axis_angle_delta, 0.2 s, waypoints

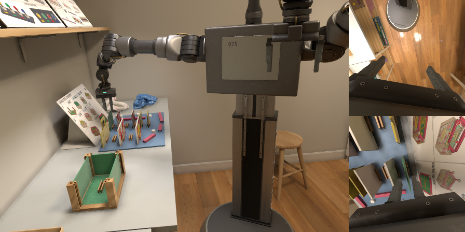R 19 -830 136, 0 0 -100, 46 -89 0, 26. L 356 150 439, 0 0 -100, 0 100 0, 110. Base. Camera 1134 149 576, -84 -41 -34, -41 91 -8

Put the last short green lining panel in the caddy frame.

right position: 0.1 0.0 -2.2
left position: 0.0 0.0 0.0
base: 0.0 0.0 0.0
